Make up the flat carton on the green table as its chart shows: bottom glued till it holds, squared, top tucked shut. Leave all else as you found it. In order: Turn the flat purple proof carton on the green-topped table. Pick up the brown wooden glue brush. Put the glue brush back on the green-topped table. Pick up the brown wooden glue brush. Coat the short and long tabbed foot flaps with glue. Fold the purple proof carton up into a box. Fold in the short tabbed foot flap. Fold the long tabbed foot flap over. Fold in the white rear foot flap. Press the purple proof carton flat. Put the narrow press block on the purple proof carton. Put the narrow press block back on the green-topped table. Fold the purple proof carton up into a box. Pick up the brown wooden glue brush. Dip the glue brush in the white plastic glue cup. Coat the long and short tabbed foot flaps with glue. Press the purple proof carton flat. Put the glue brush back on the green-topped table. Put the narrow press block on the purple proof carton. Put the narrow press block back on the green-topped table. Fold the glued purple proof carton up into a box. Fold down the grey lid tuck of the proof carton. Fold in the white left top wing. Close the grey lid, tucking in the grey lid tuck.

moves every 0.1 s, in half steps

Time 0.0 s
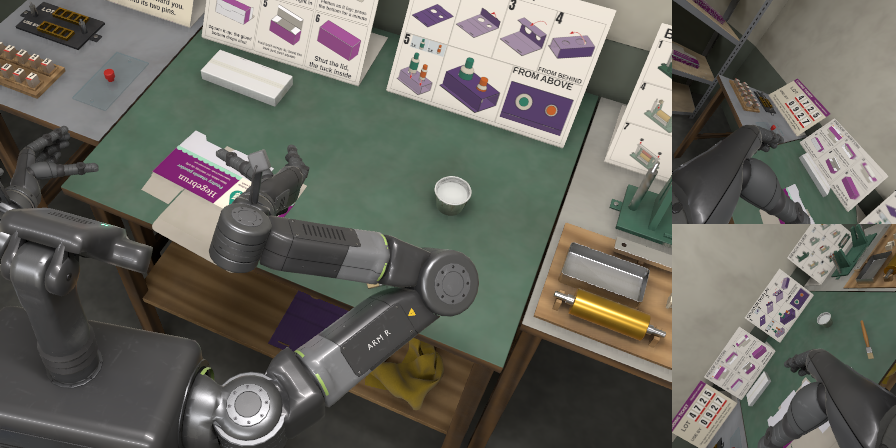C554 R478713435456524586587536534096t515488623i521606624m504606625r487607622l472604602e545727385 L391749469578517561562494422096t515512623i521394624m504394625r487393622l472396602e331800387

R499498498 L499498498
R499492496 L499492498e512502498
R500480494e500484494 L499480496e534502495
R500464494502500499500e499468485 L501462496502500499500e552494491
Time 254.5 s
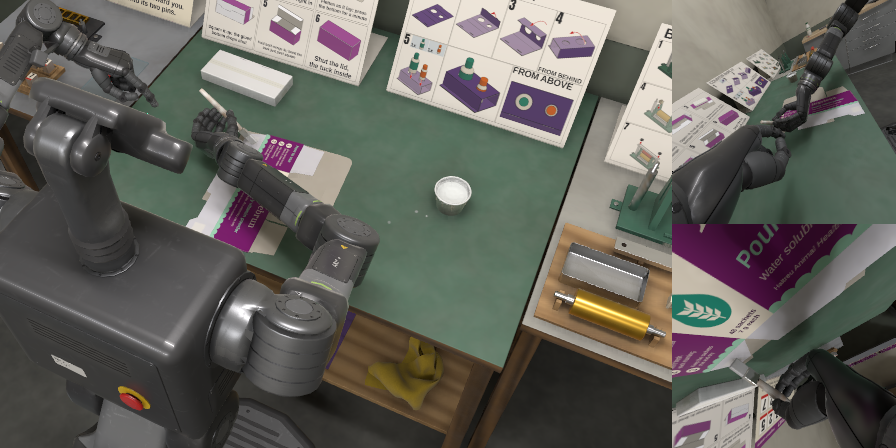C554 R451777518509500600424564507008t515534624i521557625m505557625r488553621l472554609e512744410 L402765516517597480401517497000t533422595i528390622m505460564r490463559l478462555e351731455

R496498500
R495498498
R496498500
R496498500
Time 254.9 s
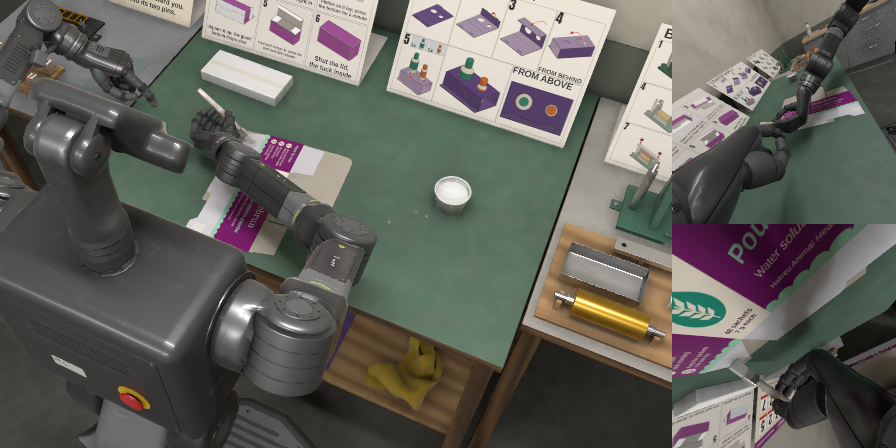C554 R450778519509500600424564507008t515534624i521557625m505557625r488553621l472554609e511744410 L402765516517597481401517497000t533422595i528390622m505460564r490463559l478462555e351731455

R496496500
R496496497
hold
Rt505514496
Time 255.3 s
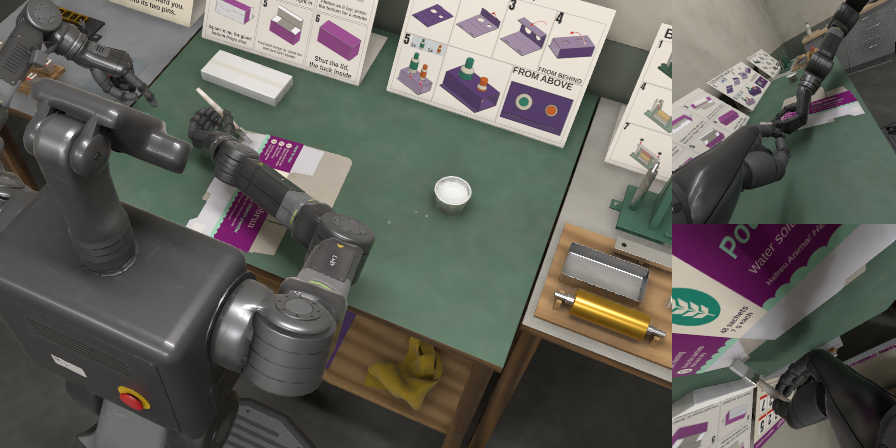C554 R449777519509500600424564507008t515534624i521557625m505557625r488552621l472554609e510743410 L402765516517597481401517497000t533422595i528390622m505460564r490463559l478462555e351731455

hold
hold
hold
hold
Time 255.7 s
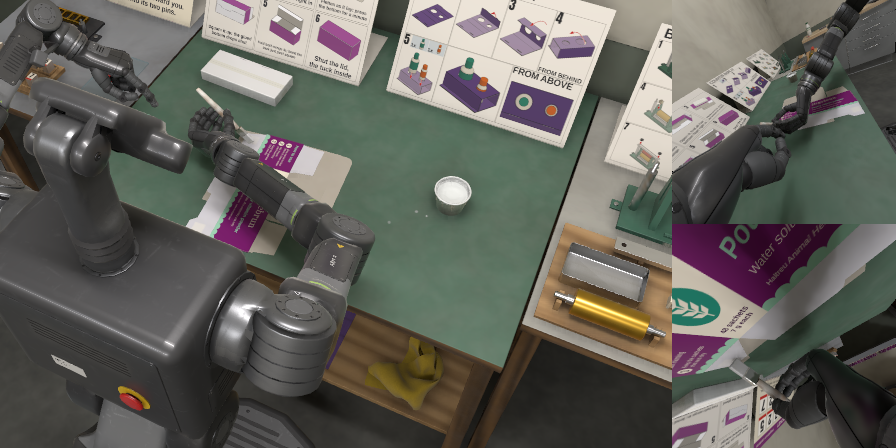C554 R449777519509500600424564507008t515534624i521557625m505557625r488552621l472554609e510743410 L402765516517597481401517497000t533422595i528390622m505460564r490463559l478462555e351731455

hold
hold
hold
hold
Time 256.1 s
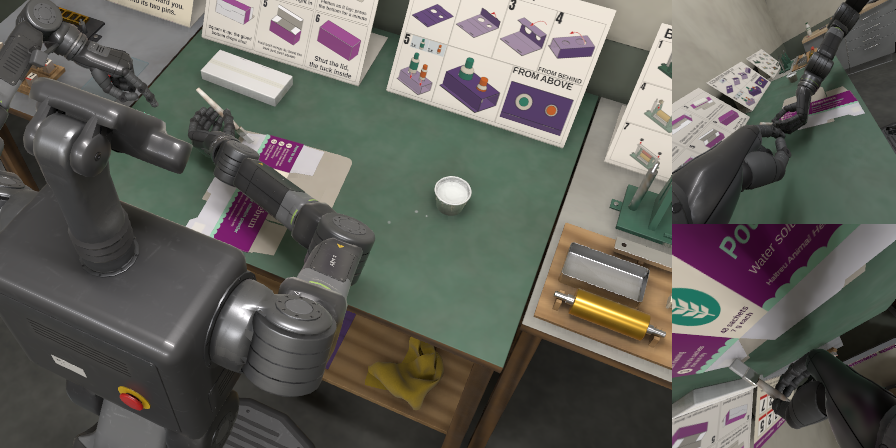C554 R449777519509500600424564507008t515534624i521557625m505557625r488552621l472554609e510743410 L402765516517597481401517497000t533422595i528390622m505460564r490463559l478462555e351731455

hold
hold
hold
hold
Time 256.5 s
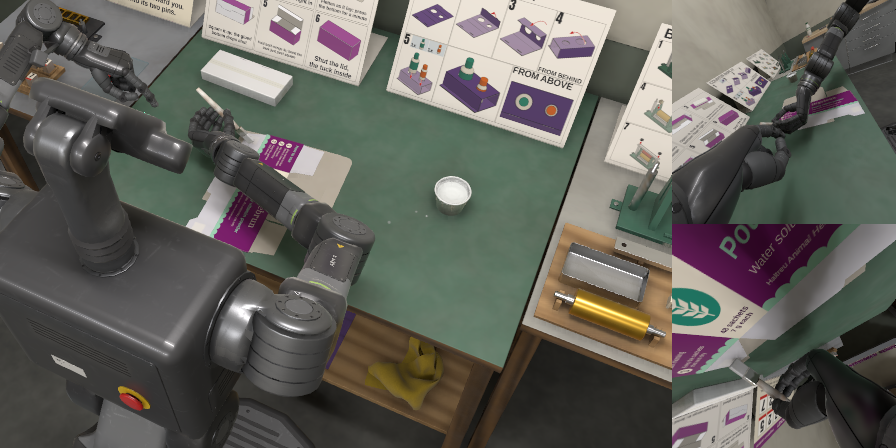C554 R449777519509500600424564507008t515534624i521557625m505557625r488552621l472554609e510743410 L402765516517597481401517497000t533422595i528390622m505460564r490463559l478462555e351731455

hold
hold
hold
hold
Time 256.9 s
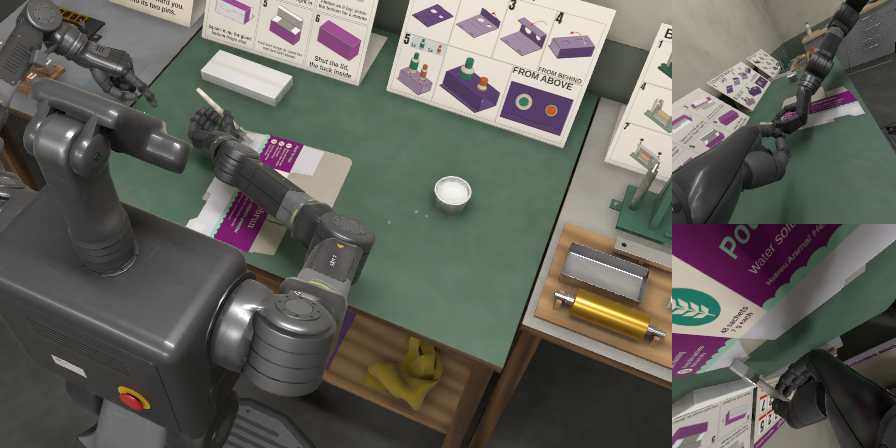C554 R449777519509500600424564507008t515534624i521557625m505557625r488552621l472554609e510743410 L402765516517597481401517497000t533422595i528390622m505460564r490463559l478462555e351731455

hold
hold
hold
Rm499498500
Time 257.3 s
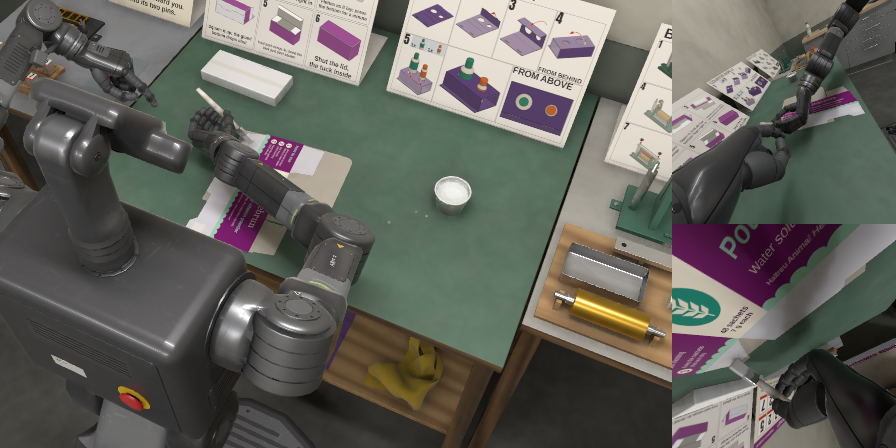C554 R449777519509500600424564507008t515534624i521557625m505557625r488552621l472554609e510743410 L402765516517597481401517497000t533422595i528390622m505460564r490463559l478462555e351731455

hold
hold
hold
hold
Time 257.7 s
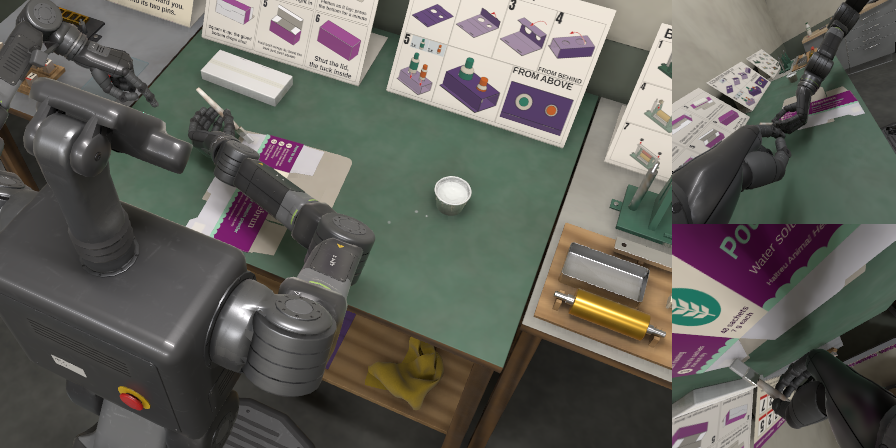C554 R449777519509500600424564507008t515534624i521557625m504557626r488552621l472554609e510743410 L402765516517597481401517497000t533422595i528390622m505460564r490463559l478462555e351731455

hold
hold
hold
hold
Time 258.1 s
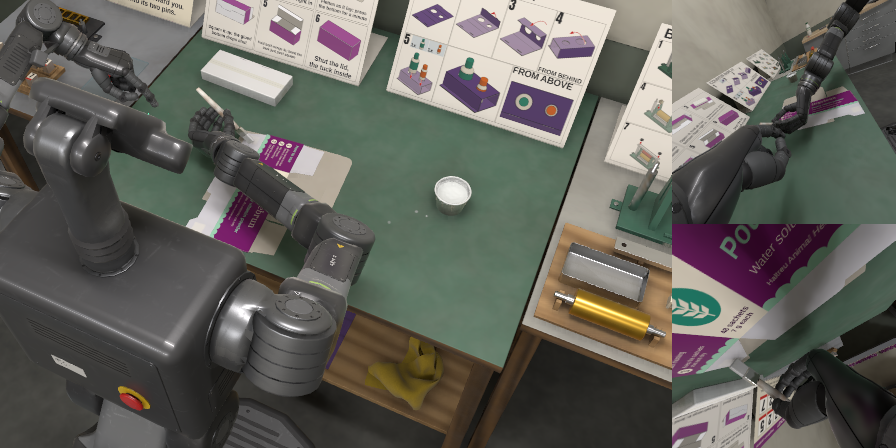C554 R449777519509500600424564507008t515534624i521557625m504557626r488552621l472554609e510743410 L402765516517597481401517497000t533422595i528390622m505460564r490463559l478462555e351731455

Rm501497499
hold
hold
hold
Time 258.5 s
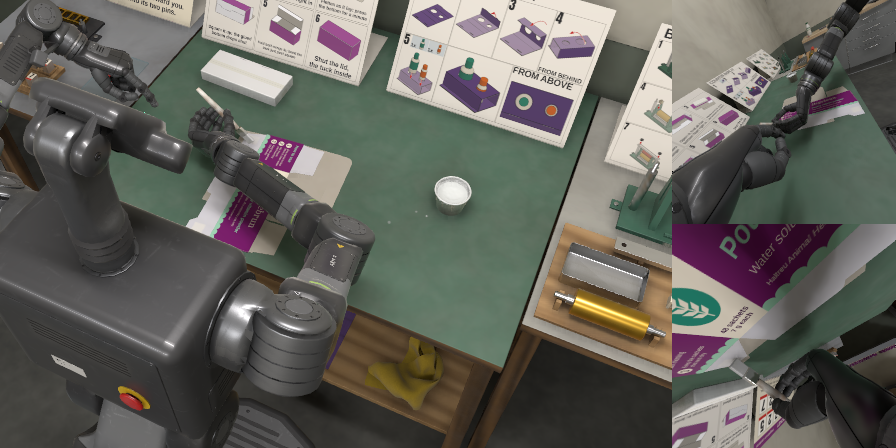C554 R449777519509500600424564507008t515534624i521557625m505557626r488552621l472554609e510743410 L402765516517597481401517497000t533422595i528390622m505460564r490463559l478462555e351731455

R499496498
R499490498
R500484500
R509484505
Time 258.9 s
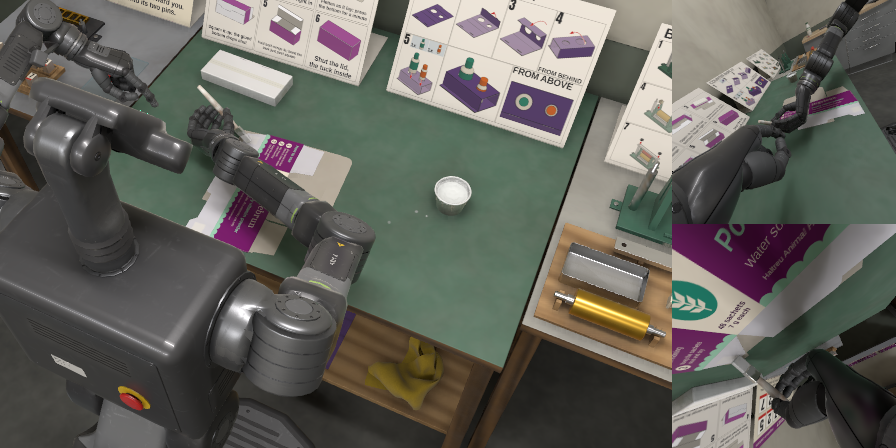C554 R449776519509500600424564507008t517534624i521557625m505557626r488552621l472554609e510743411 L402765516517597480401517497000t533422595i528390622m505460564r490463559l478462555e351731455

R518490509
R524496513
R524498513
R518502509t501513496
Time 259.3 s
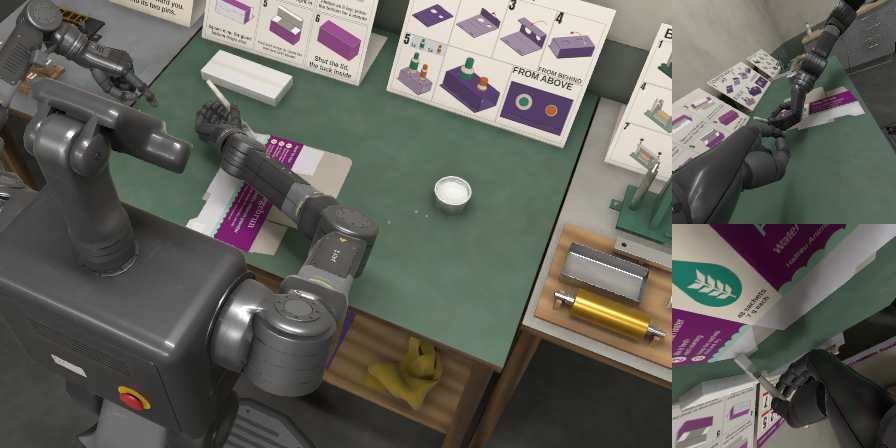C554 R453775522509500600424564507008t517534624i521558626m505556626r488552621l472554609e512740412 L402765516517597481401517497000t533422595i528390622m505460564r490463559l478462555e351731455

R508506503
R501510497
R500510496
R498506496
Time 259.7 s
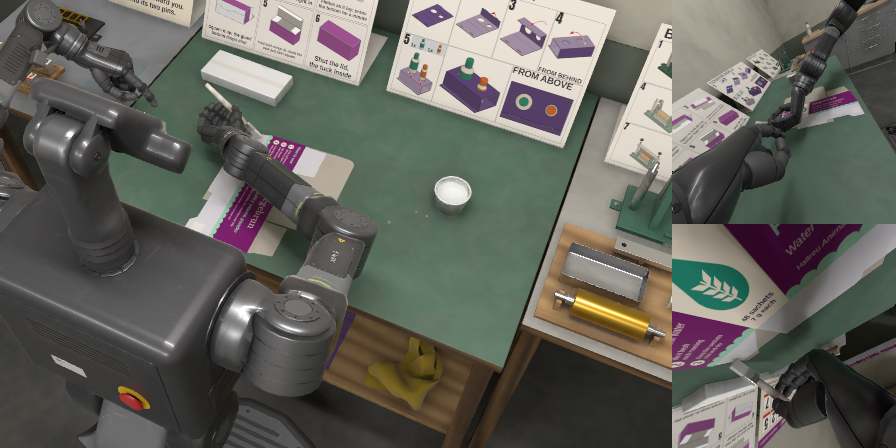C554 R454778522509500600424564507008t515534624i521557625m505557626r488552621l472554609e511741412 L402765516517597481401517497000t533422595i528390622m505460564r490463559l478462555e351731455

R496502497
R495498498t504513496i500492497m500496498
R494498496
R494498496
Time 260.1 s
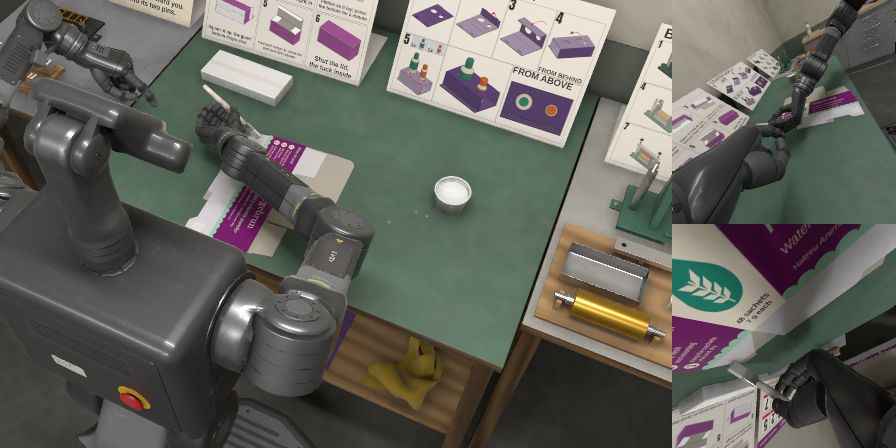C554 R452778522509500600424564507008t515534624i521556625m505557626r488552621l472554609e510741412 L402765516517597480401517497000t533422595i528390622m505460564r490463559l478462555e351731455

R494498496
hold
R494498496
R494498496
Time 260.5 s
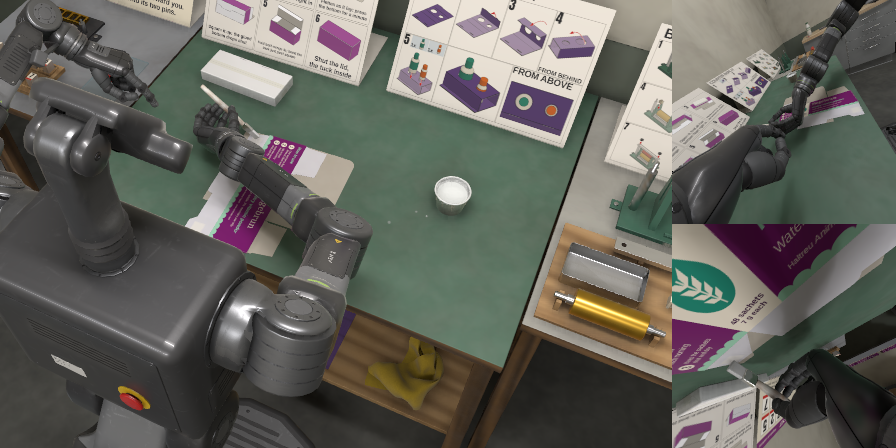C554 R451778522509500600424564507008t515534624i521556625m505557626r488552621l472554609e509742412 L402765516517597481401517497000t533422595i528390622m505460564r490463559l478462555e351731455

R494498496
R496498495
R494498496
R494496496
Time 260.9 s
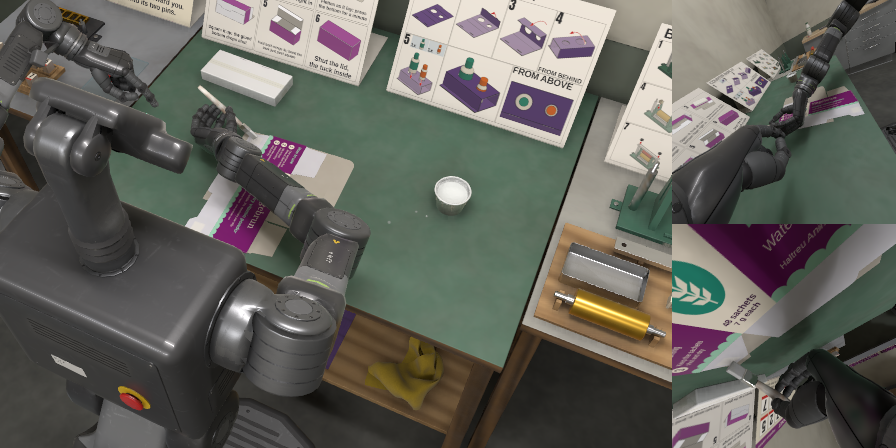C554 R450778522509500600424564507008t515534624i521556625m505557626r488552621l472554609e508742412 L402765516517597481401517497000t533422595i528390622m505460564r490463559l478462555e351731455

R495496498
R495498498
R494498496
hold
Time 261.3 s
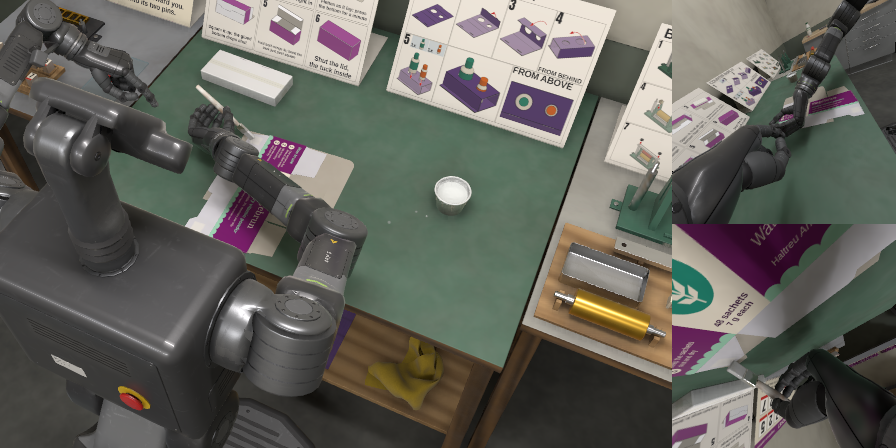C554 R449778522509500600424564507008t516534624i521556625m505557625r488552621l472554609e507742412 L402765516517597480401517497000t533422595i528390622m505460564r490463559l478462555e351731455

hold
hold
hold
hold
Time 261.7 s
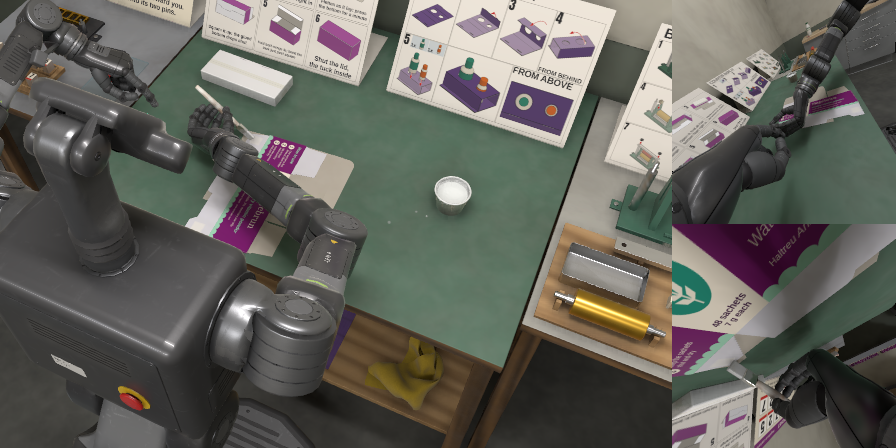C554 R449778521509500600424564507008t516534624i521556625m505557625r488552621l472554609e507742412 L402765516517597481401517497000t533422595i528390622m505460564r490463559l478462555e351731455

R501492497
R501488497
R499484498
R502484499t502514495i499491497m500496498l500498500
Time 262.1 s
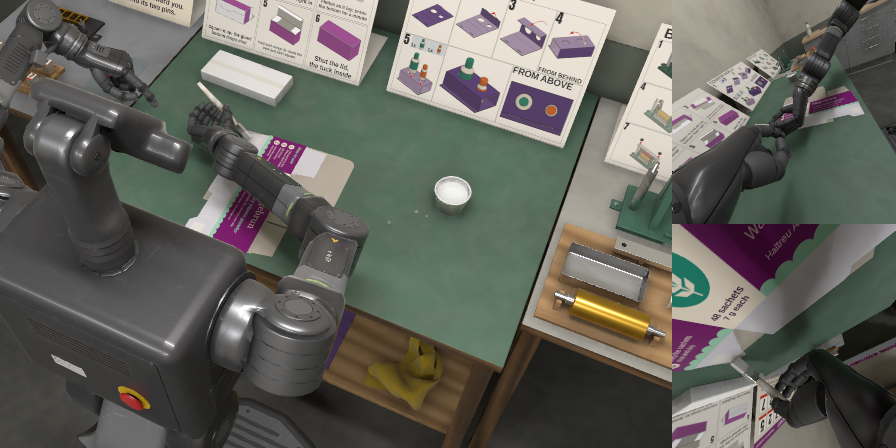C554 R449776522509500600424564507007t517534624i521557625m505556625r488552621l472554609e508741412 L402765516517597480401517497000t533422595i528390622m505460564r490463559l478462555e351731455

R509488500
R520492500
R526496499t501513496i499489496m500497499
R526496499
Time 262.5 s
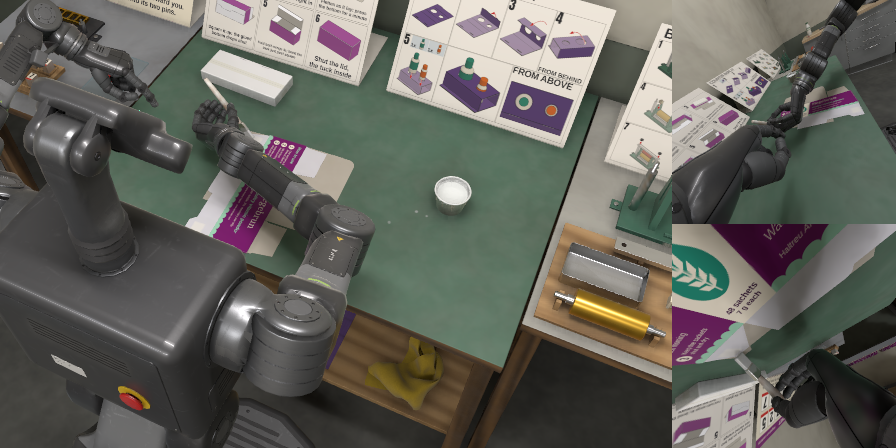C554 R452775522509500600424564507006t517536624i520558626m504555625r488552621l472552609e510740412 L402765516517597480401517497000t533422595i528390622m505460564r490463559l478462555e351731455

R519502498
R508506498
R501510497t499507497i500495498m500498499l500501500
R501510497i500495499
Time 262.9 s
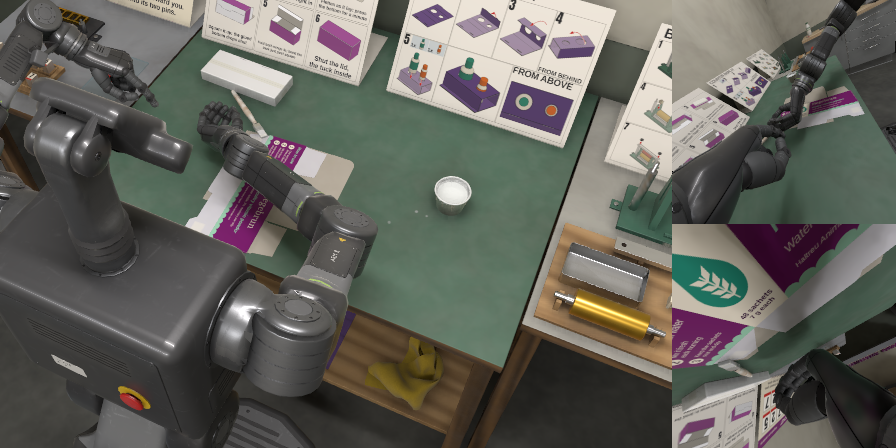C554 R454777522509500600424564507000t516542622i520553624m504552624r488552621l472552609e511741412 L402765516517597481401517497000t533422595i528390622m505460564r490463559l478462555e351731455

R498506496t498498502i501499501m500498501r500499501
Ri501498501
Rt499499502
Rt500503501i500498500
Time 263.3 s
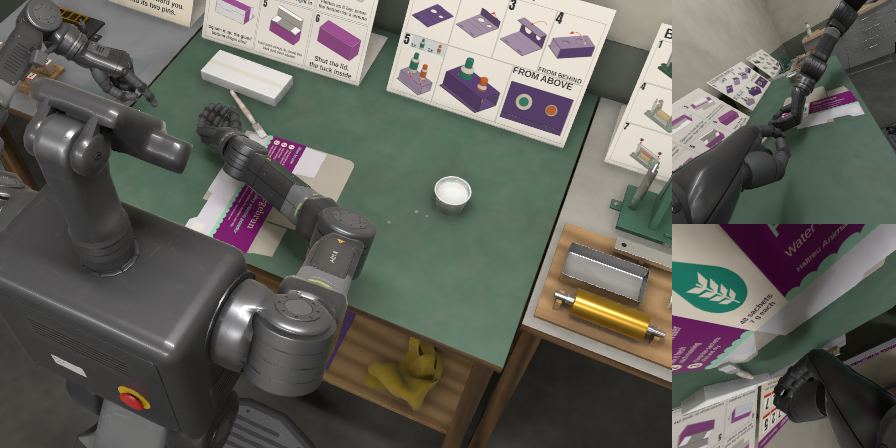C554 R453778522509500600424564507000t515540624i521552626m504551625r488551622l472553609e511741412 L402765516517597480401517497000t533422595i528390622m505460564r490463559l478462555e351731455

R503486496t500501500i500500499m500502501l500501500
R505452496498502505500t500496500i500505500m499507501r499506500l499506501
R510426493493506514500t500489499i500510500m499513500r499514500l499513501
R518434491489510523500t500486500i500515500m500515500r500517500l501511500
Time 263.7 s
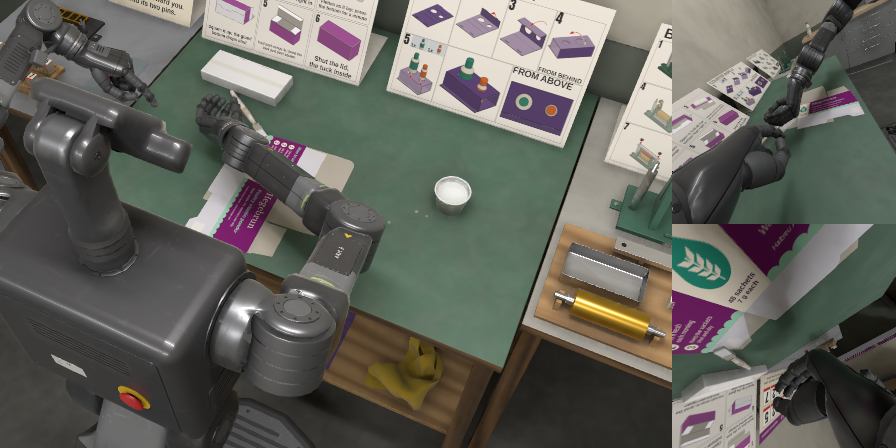C554 R454769521511503599420560507011t515534624i521559626m504560625r487561622l471562610e515738413 L402765516517597480401517497000t533422595i528390622m505460564r490463559l478462555e351731455

R525462488485514529500t500489500r500511500l501507499
R527480487484516532500r500505500l501507499
R527484487483516535500
R528486489483516535500
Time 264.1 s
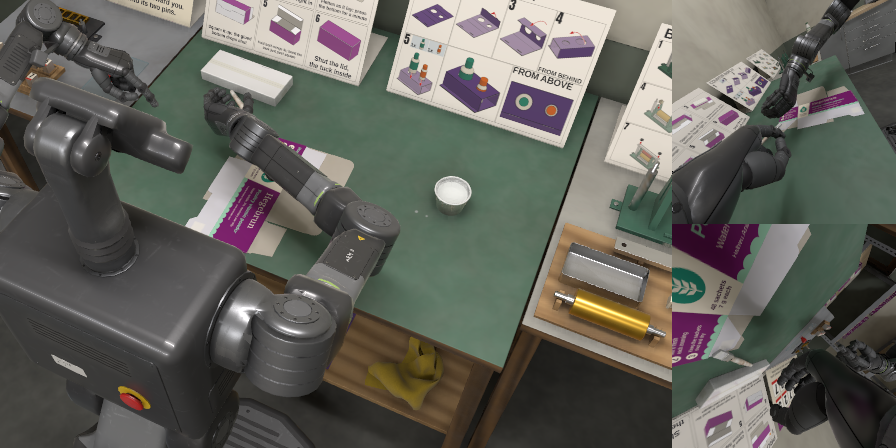C554 R460766519518517597410543510027t515526624i521568625m504568626r487569622l473570609e520737411 L402765516517597480401517497000t533422595i528390622m505460564r490463559l478462555e351731455

R528486489483516535500
R528486489482516533500
R528486489482516533500
R528486489483516535500
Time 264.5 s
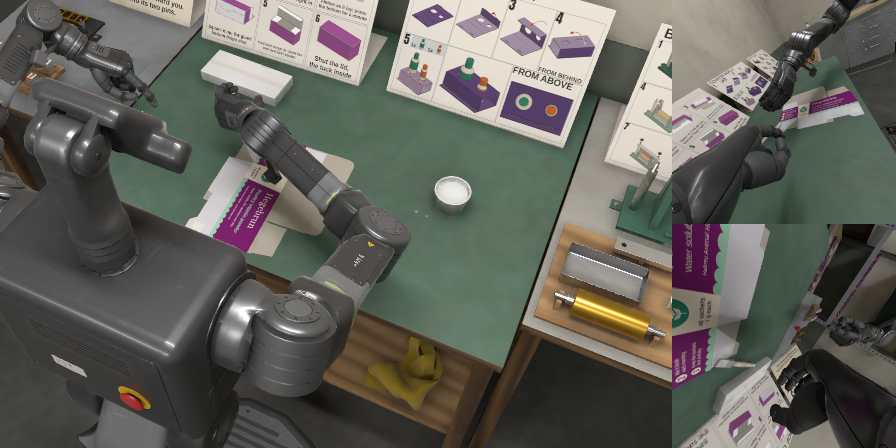C554 R465764517523533592404523516028t515526624i521568625m504568626r487569622l473571609e524738409 L402765516517597480401517497000t533422595i528390622m505460564r490463559l478462555e351731455

R530488488485516534500
R530486488485516534500
R530486488482516533500
R528486489482516533500
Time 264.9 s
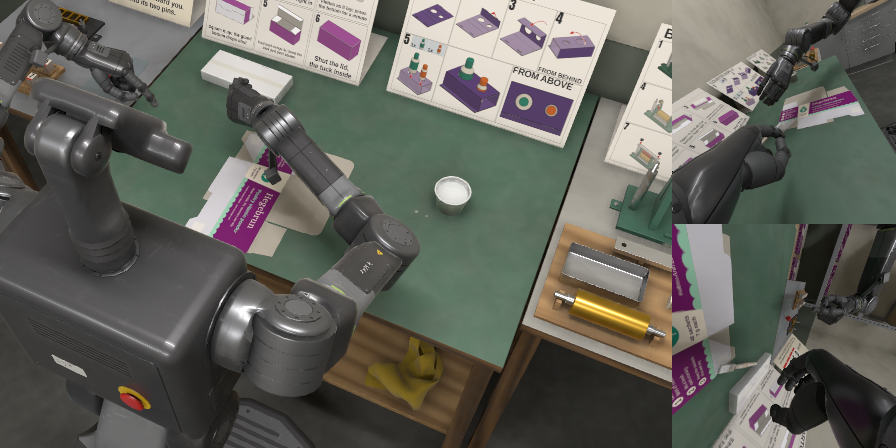C554 R470763515523548584403504524028t515526624i521568625m504568626r487569622l473571609e527740406 L402765516517597480401517497000t533422595i528390622m505460564r490463559l478462555e351731455

R528486489484516532500
R530488488485516534500
R531486490483516535500
R530488488483516535500
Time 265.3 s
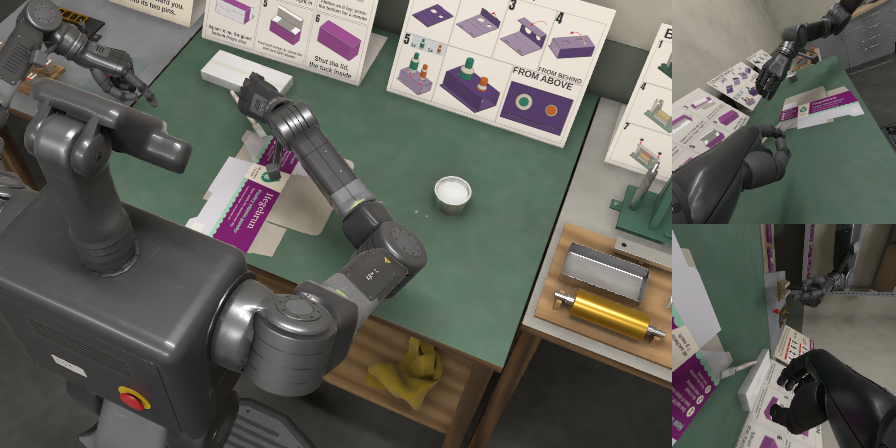C554 R476761513519562576407486535028t515526624i521568625m504568626r487569622l473571609e530741404 L402765516517597480401517497000t533422595i528390622m505460564r490463559l478462555e351731455

R531486490482516533500
R532488489482516533500
R531486490483514535500
R532488489485516534500
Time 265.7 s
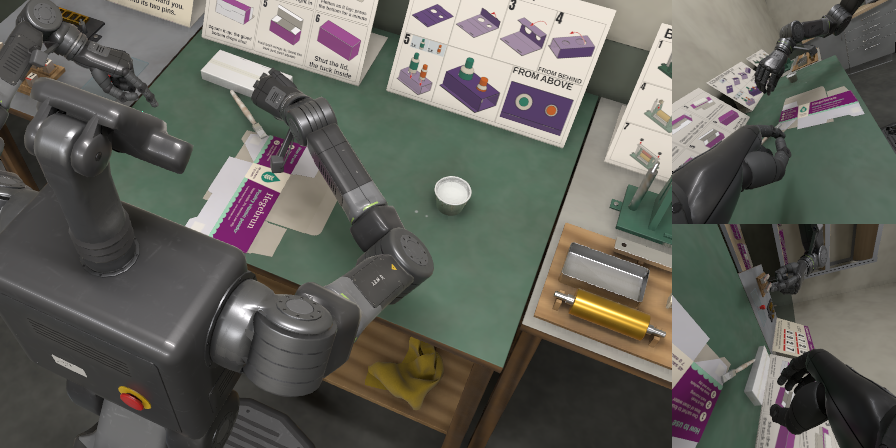C554 R481760511511574567416471546028t515526624i521568625m504568626r487569622l473571609e532742402 L402765516517597480401517497000t533422595i528390622m505460564r490463559l478462555e351731455

R532488489485516534500
R532488489482516533500
R531488490482514533500
R531488490482516533500
